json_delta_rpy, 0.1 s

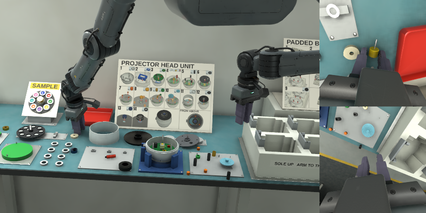R 122 -174 206, 0 0 -100, 30 -95 0, 20. L 537 337 17, 16 -12 -98, 80 -56 20, 28. Base. Camera -967 487 780, 87 -29 -40, -30 -95 4

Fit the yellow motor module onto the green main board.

{"left": {"grip": 0.09}}
